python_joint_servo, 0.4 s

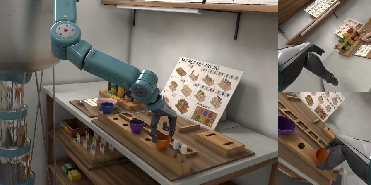R joints -47 16 71 67 88 -49 -62, -84 -662 89, 0 0 -100, 77 -64 0, 32, tips 15 13 124, 15 78 125, 6 43 68. L joints 17 31 -28 97 81 -41 -50, 464 101 231, 27 -44 -86, -45 73 -51, 96, tips 15 12 123, 21 -106 124, 4 -106 125. Torso joints 524. Base. Camera -1029 -821 495, 93 25 -26, 28 -96 7
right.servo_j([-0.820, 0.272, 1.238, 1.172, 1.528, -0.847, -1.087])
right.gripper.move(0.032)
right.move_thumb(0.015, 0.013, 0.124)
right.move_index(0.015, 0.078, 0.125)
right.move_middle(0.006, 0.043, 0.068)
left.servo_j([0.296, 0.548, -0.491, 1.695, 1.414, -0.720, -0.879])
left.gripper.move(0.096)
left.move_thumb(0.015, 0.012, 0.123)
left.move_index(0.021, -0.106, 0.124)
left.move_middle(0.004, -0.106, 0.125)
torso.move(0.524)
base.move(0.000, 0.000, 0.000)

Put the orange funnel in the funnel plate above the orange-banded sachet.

right.servo_j([-0.873, 0.254, 1.250, 1.269, 1.514, -0.863, -1.003])
right.gripper.move(0.018)
right.move_thumb(0.016, 0.026, 0.123)
right.move_index(0.016, 0.066, 0.124)
right.move_middle(0.006, 0.044, 0.064)
left.servo_j([0.296, 0.549, -0.490, 1.695, 1.415, -0.720, -0.880])
